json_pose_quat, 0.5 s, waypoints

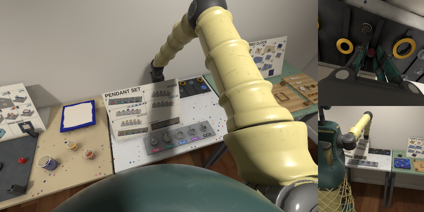R 864 -228 855, 0 -1 -100, 1 -100 1, 24. Base. Head -16 51. Camera 123 -22 1637, 60 -17 -78, -28 -96 0
{"arm": {"position": [0.864, -0.228, 0.855], "rotation": [0.003, 1.000, 0.005, -0.001], "gripper": 0.024}, "base": [0.000, 0.000, 0.000], "head": [-0.282, 0.892]}

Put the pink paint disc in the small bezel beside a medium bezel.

{"arm": {"position": [0.856, -0.250, 0.900], "rotation": [0.004, 1.000, 0.005, -0.001], "gripper": 0.019}}
